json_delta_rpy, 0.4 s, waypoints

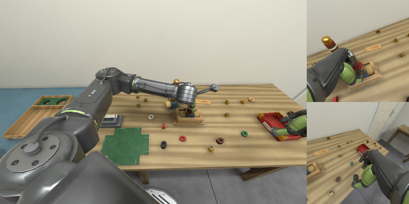R 482 -173 236, 16 36 -92, 91 -42 0, 30, tips 16 16 107, 16 77 108, 6 44 74, -10 40 66, -22 40 59. L 544 101 113, 22 -32 -92, -82 -57 0, 14, tips 17 -26 106, 17 -65 108, 6 -45 65, -10 -42 58, -21 -41 52. Base. Head 34 45. Camera 91 44 556, 59 39 -71, 55 -83 0

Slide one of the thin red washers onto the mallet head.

{"right": {"position": {"x": 0.1, "y": -0.1, "z": -0.1}, "thumb": {"thumb_x": -0.5, "thumb_y": -0.5, "thumb_z": 0.8}, "index": {"index_x": 0.1, "index_y": 0.7, "index_z": -0.3}, "middle": {"middle_x": 0.0, "middle_y": 0.0, "middle_z": 0.1}, "ring": {"ring_x": -0.1, "ring_y": 0.0, "ring_z": -0.4}, "little": {"little_x": -0.2, "little_y": 0.2, "little_z": -0.5}}, "left": {"position": {"x": -0.2, "y": -0.1, "z": 0.0}, "grip": 0.31, "thumb": {"thumb_x": -2.0, "thumb_y": 11.6, "thumb_z": 1.3}, "index": {"index_x": -2.1, "index_y": -13.6, "index_z": -0.9}, "middle": {"middle_x": 0.0, "middle_y": 1.0, "middle_z": 4.0}, "ring": {"ring_x": 0.0, "ring_y": 2.0, "ring_z": 3.0}, "little": {"little_x": 0.0, "little_y": 1.0, "little_z": 3.0}}, "head": {"pan": -0.1, "tilt": 0.0}}
